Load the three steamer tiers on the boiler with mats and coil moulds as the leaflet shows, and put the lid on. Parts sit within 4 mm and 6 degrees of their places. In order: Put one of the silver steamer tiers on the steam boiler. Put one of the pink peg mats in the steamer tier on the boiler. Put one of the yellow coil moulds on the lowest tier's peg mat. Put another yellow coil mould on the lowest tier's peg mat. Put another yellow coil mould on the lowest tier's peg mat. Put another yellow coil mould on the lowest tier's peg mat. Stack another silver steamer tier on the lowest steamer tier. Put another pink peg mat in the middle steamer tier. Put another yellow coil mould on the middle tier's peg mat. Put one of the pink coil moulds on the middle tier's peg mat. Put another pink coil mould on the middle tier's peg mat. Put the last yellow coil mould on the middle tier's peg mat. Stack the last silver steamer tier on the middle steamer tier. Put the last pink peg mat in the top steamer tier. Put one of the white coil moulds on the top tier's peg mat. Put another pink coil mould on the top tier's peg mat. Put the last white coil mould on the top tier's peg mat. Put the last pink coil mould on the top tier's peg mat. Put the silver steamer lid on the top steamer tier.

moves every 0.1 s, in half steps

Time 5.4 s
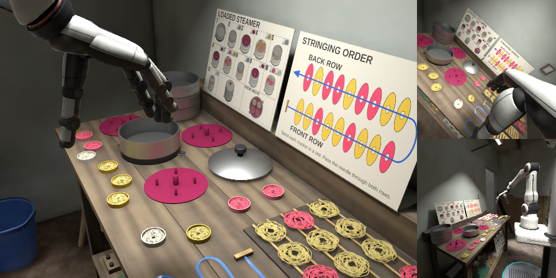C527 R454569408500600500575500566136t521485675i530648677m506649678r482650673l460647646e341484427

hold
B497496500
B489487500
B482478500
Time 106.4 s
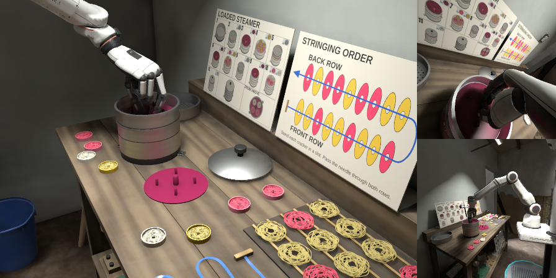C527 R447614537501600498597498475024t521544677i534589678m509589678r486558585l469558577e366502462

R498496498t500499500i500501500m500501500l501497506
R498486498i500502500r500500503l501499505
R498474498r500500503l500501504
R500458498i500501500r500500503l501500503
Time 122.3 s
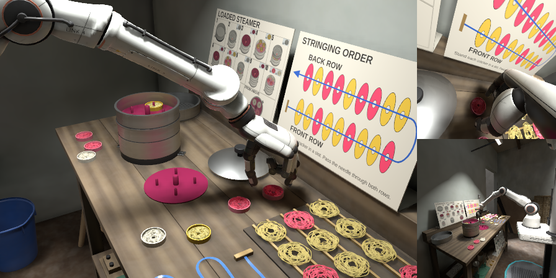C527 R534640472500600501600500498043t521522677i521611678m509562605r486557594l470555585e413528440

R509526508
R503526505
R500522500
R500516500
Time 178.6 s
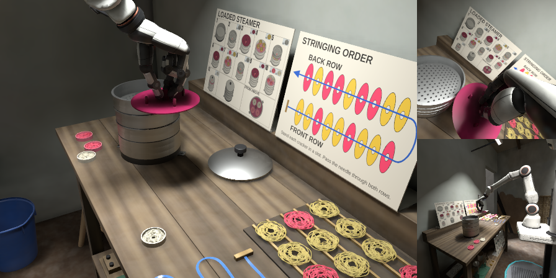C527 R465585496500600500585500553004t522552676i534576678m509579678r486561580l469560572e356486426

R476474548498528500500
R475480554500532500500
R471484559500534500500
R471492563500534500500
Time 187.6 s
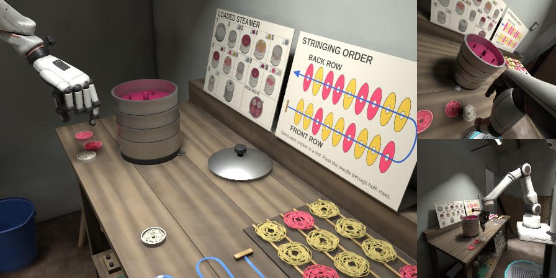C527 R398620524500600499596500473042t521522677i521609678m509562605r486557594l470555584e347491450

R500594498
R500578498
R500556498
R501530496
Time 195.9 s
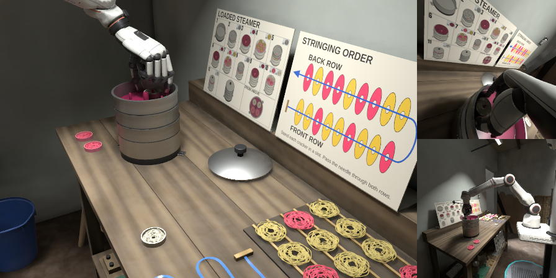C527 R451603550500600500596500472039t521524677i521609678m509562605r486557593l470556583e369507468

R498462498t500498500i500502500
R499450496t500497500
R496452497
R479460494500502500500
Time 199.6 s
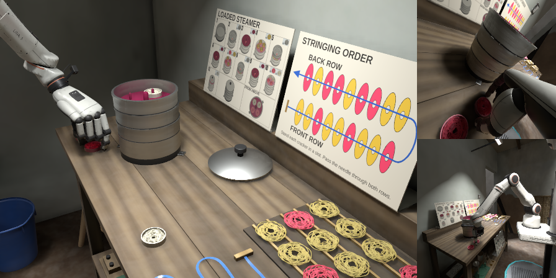C527 R400647541500600500590500456043t521522677i521610678m509562605r486557594l470556584e352510478

Rt500510500i500492500
Rt500513500i500488500
Rt500502500i500499500
Rt501506499i501494499m500500499r500500498l500500499
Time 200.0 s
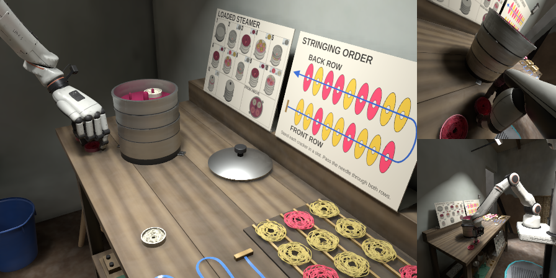C527 R400647541500600500590500456031t521530677i521604678m509562605r486557594l470556584e352510478

Rt501510498i501490498m500499495r500500496l500500496
Rt501513498i502487498r500500496l501501496
Ri501488498m500500495r500500496l501501496
Ri501487498m500500495r500500496l501501497
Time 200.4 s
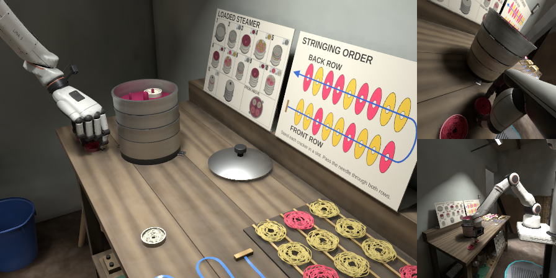C527 R400647541500600500590500456028t521532677i521603678m509561599r486557589l470557579e352510478

Rt500512498r500500496l501501497
Rm500500496r500501496l500501497
R498496498m500500496r500501496l500501497
R498478498
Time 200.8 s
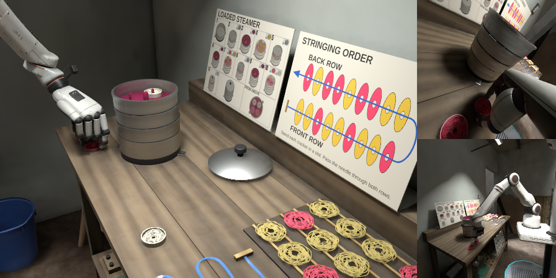C527 R400646541500600500590500456028t521532677i521602678m509561594r486558584l470558575e352510478

R500454498500498500500t501513497i502488498m500501496r499501496l500501497
R501426496500496500500
R501410496500496500500
R498400498500496500500t501512498m500502498r500502498
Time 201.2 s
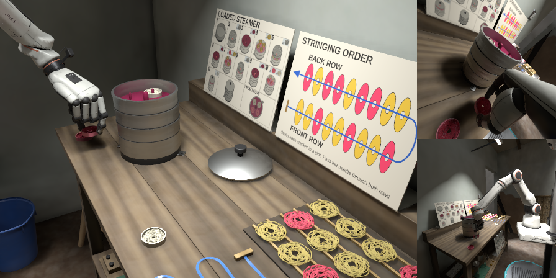C527 R400630541500600501591500458029t521532676i522602678m509562590r486559581l469559573e351504471

R498398498498494500500
R500396498498494500500
R505400497500496500500
R514400493500496500500
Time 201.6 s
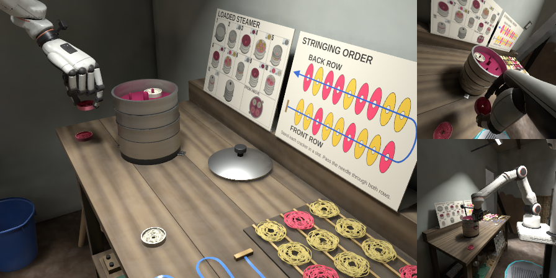C527 R400608541500600501592500462030t521532676i522602678m509564589r486560580l469559573e348496460

R525404489498494500500
R543414480
R561430474500496500500
R578450467500494500500
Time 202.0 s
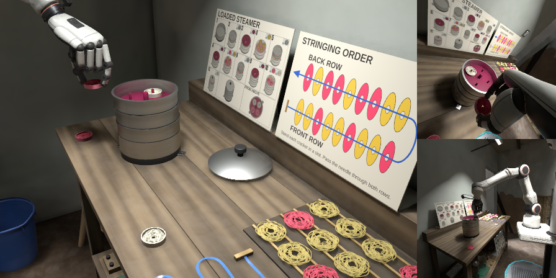C527 R409592538500600500594500465030t521532676i522602678m509564589r486560580l469559573e349492451

R589468463500494500500
R592486462500496500500
R594500462500496498500
R589514463500496498500
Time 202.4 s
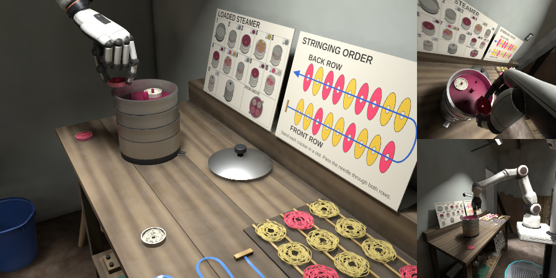C527 R431589529499600500595501470030t521532676i522602678m509564589r486560580l469559573e354491447

R581522466500496498500
R561524474501496496500
R539524481
R516526491
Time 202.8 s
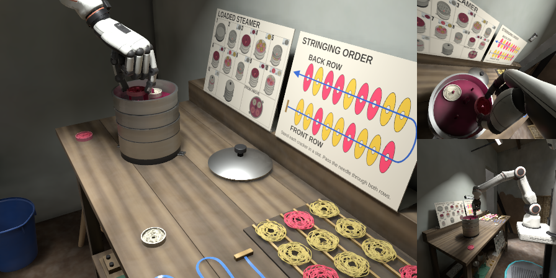C527 R443594525499600500596501472030t521532676i522602678m509564589r486560580l469559573e358492447

R505528497500500498500
R498518498
hold
hold
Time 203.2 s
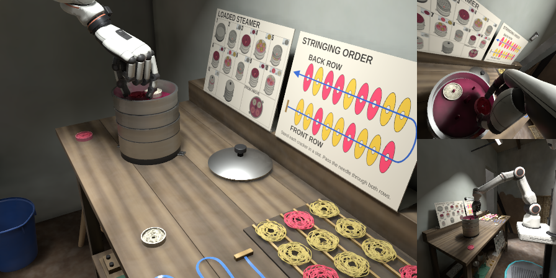C527 R443597525500600500596500472030t521532676i522602678m509564589r486560580l469559573e359493448

hold
hold
R498502498
R498506498
R499508496
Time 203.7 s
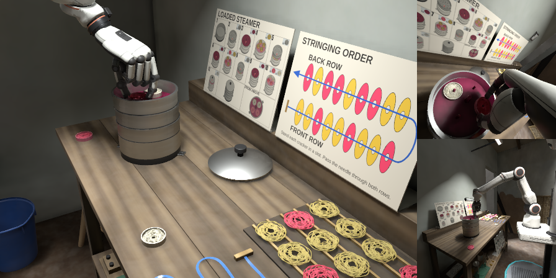C527 R443598525500600500596500472030t521532676i522602678m509564589r486560580l469559573e359493448

R499508496
R500508498
R500508498
R498508498
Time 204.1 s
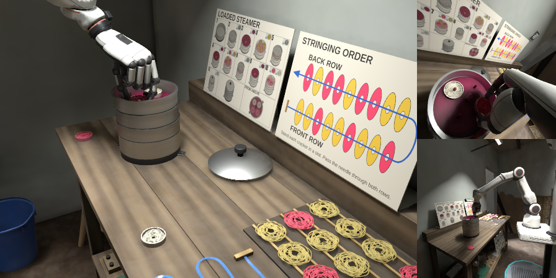C527 R443601525500600500596500472030t521532676i522602678m509564589r486560580l469559573e360493449

R498506498
R498506498
R499508496
R501508496
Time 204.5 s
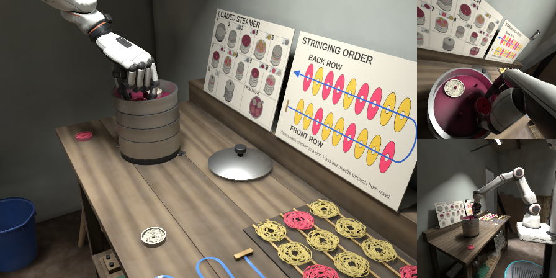C527 R443603524500600500596500472030t521532676i522602678m509564589r486560580l469559573e360493450

R500508498t502509499i501491499r500501500
Rt500503500i500497500
Rt500499500i500501500r500499500
Ri500501500r500499500
Rt499498500i500502500
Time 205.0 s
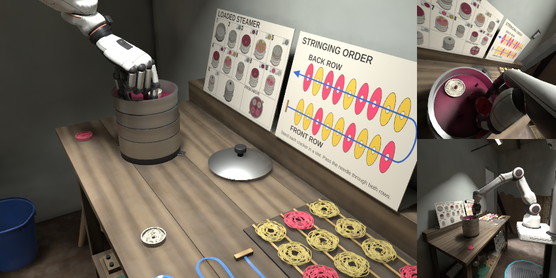C527 R443604525500600500596500472032t521530677i522604678m509564589r486560580l469559573e361494450

Rt500498500i500502500
Rt500494500i500505500m500499503r500500502l500499502
Ri500503500m500499508r500497504l500498505
Ri500502500m500499508r500498508l500498504
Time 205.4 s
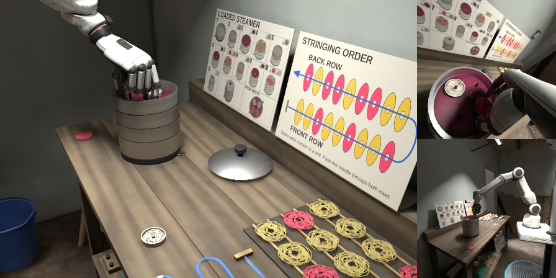C527 R443604525500600500596500472039t521525677i521608678m509563593r486559582l469558575e360494450

Rt500499500m500500509l501498507
Rm500499508r500500504l501499506
Rm500499507r500500503l501499506
Rr499500503l500500503
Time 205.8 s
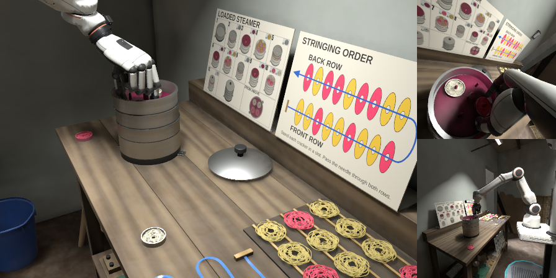C527 R443604525500600500596500472040t521524677i521608678m509562604r486557589l470556583e361494450

Rr499500503
Rr500500503
R499496496l501500500
R499480496
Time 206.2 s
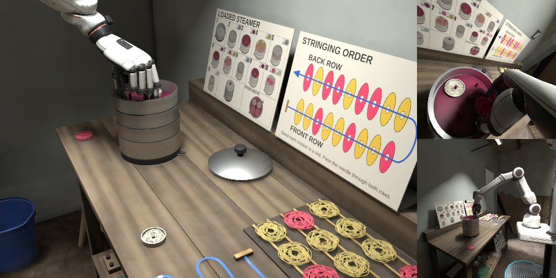C527 R443603524500600500596500472040t521524677i521608678m509562605r486557593l470556584e360494450

R498462498t500498500i500502500
R500446498500498502500i500503500
R502444492501496504500i500502500
R506456471502492509500
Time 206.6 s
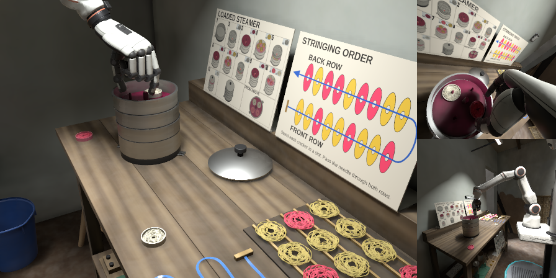C527 R443593524498600501597502474042t521522677i521611678m509562605r486557593l470556584e359492446

R510476449503486515500
R518498424504482521500
R523512409505478524500
R522522400506476522500
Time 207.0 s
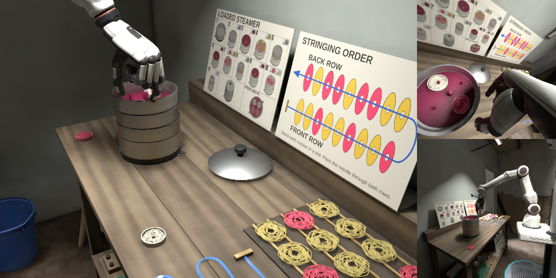C527 R447593507482598502598518489043t521522677i521611678m509562605r486557593l470556584e357488436

R522528400502474519500
R520534402501474515500
R520536404500476512500
R519538406498476508500
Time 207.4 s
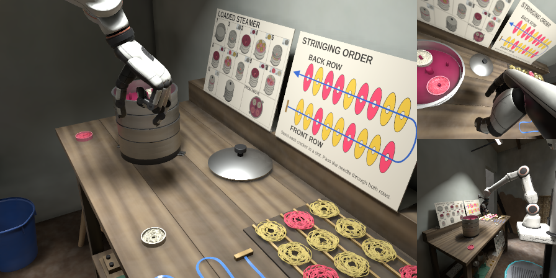C527 R451601486471596498595529508043t521522677i521611678m509562605r486557593l470556584e358487429

R517540408499476504500
R515542407500476500500
R515544409500474498500
R515546409499474494500
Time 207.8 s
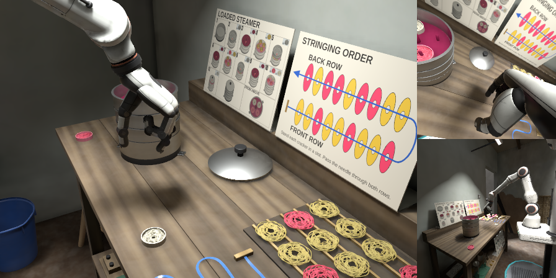C527 R454610468470595493592530525043t521522677i521611678m509562605r486557593l470556584e361487425

R514546413502476492500
R511546417502478488500
R510544422503478486500
R505540434505480487500
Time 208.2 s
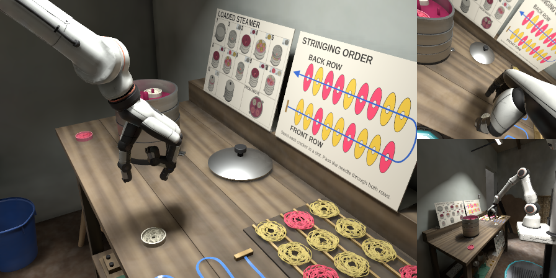C527 R458621448480598490587522543043t521522677i521611678m509562605r486557593l470556584e363488421

R504532450504486489500
R505530456504488489500
R505530458504488491500
R504528460506488491500
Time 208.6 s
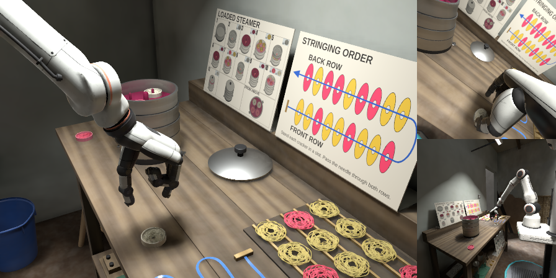C527 R460628439488599493584514552043t521522677i521611678m509562605r486557593l470556584e367489418

R503530464506488489500
R503530468507490487500
R502530470506490489500
R501530474506490489500
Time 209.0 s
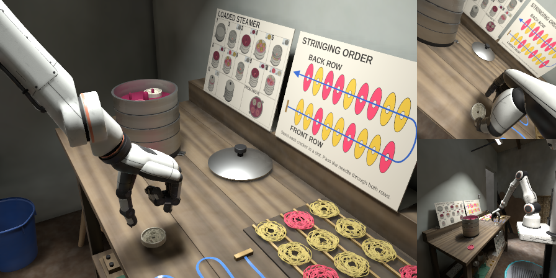C527 R461635432496600497580505559043t521522677i521611678m509562605r486557593l470556584e372491415

R502530480506490489500
R500524488506492493500
hold
R498500500500500498500
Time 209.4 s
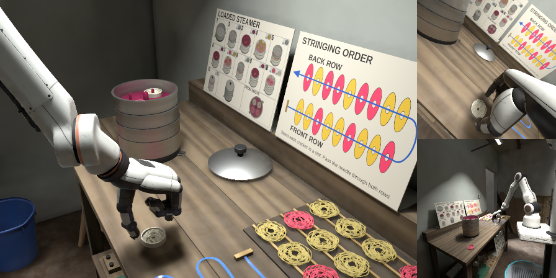C527 R462639430500600500578500563043t521522677i521611678m509562605r486557593l470556584e377493412

R498498500
hold
hold
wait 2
R497500504
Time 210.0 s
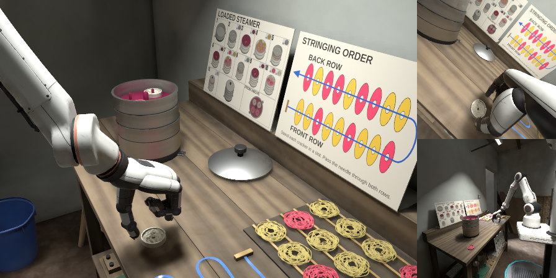C527 R461639430500600500578500563043t521522677i521611678m509562605r486557593l470556584e377493412

hold
hold
hold
R498510500
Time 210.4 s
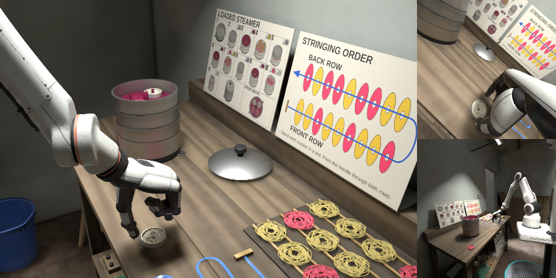C527 R461639431501600500578499563043t521522677i521611678m509562605r486557593l470556584e377493412

R498522500
R500530500
R500528500
R498522500
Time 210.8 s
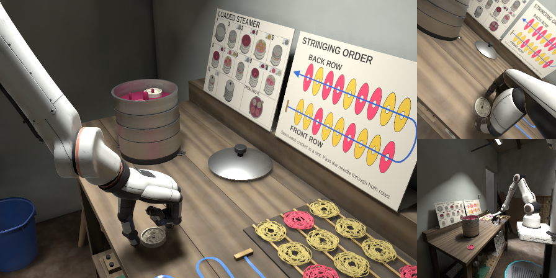C527 R461645431500600500578500563043t521522677i521611678m509562605r486557593l470556584e382495412

R498514500
R500506500
R498502500498500500500
hold
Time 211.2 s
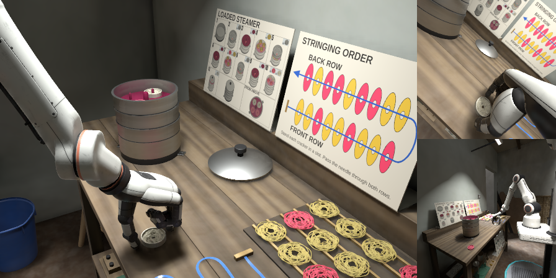C527 R461647430500600500578500563043t521522677i521611678m509562605r486557593l470556584e383496412

Rt500504500i500497500
Rt500510500i500491500
Rt500513500i500488500
Rt500502500i500499500
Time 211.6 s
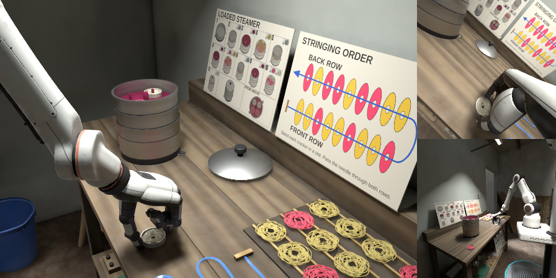C527 R461647430500600499578500563032t521529677i521603678m509562605r486557593l470556584e383496412

Rt500506499i500494499m500500499r500500499l500500499
Rt501510498i501490498m500499495r500500496l500500496
Rt501513498i501487498l501500496
Rt501513498m500500495r500500496l501501496
Rt500513498i501488498m500500495r500500496l501501496
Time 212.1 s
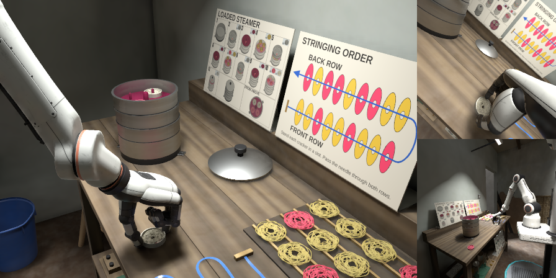C527 R461647430500600499578500563030t521530677i521602678m509561600r486557589l470556580e383496412

Rt501514498r500500496
Rm500500496r499501496l500501497
R500500500m500500496r499501496l500501497
R500484500500498500500
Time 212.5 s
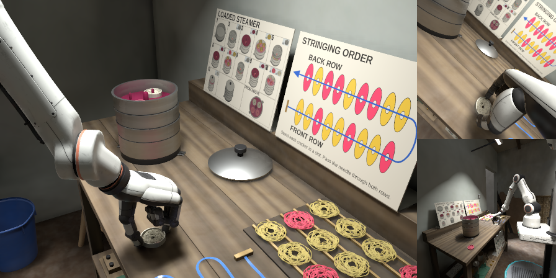C527 R461647430500600499578501563029t522530677i521601678m509561594r486558584l470558576e383496412

R499462504500496500500m500501496r500501497l500501497
R498432512500492500500
R497412526502488500500t500513498m500502498r500502498l500501498
R497408544502486500500
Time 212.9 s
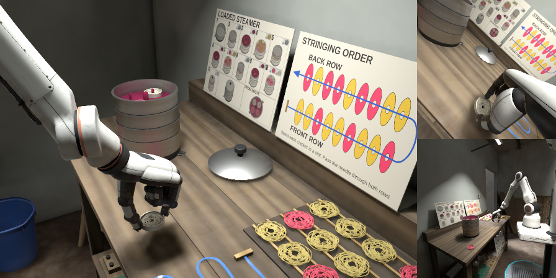C527 R461634433501600500574500567030t522531677i521602678m509563590r486559581l469559573e373491413

R498412561500484502500
R497420573500484502500m500501499r499502499
R498424581502484502500
R498432587502484502500
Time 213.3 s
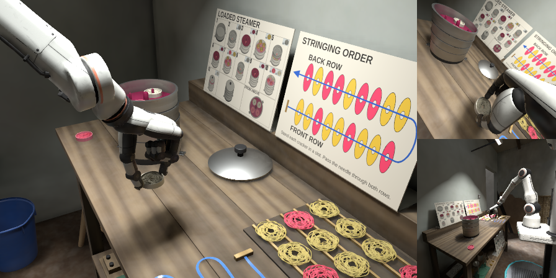C527 R461616448500600499566500575031t521531677i521602678m509564589r485561580l469559572e362487417

R499438594502486500500
R497444595502486500500
R497446595502484500500
R498452600502484500500
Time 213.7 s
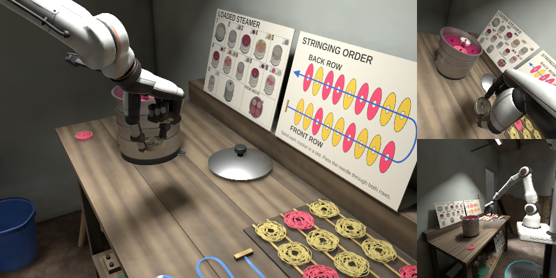C527 R461604469500600499557501582031t521531677i521602678m509564589r485561580l469559572e359487421

R498456602502486500500
R498460602502486500500
R497462604504484501500
R497468604504484501500
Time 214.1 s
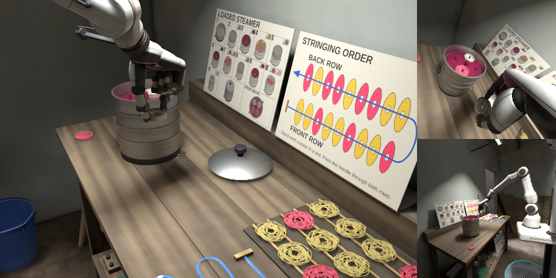C527 R460595491500600499547501588031t521531677i521602678m509564589r485561580l469559572e362488425

R499472606502486500500
R498476608502486498500
R496482607504486499500
R497490605504486499500
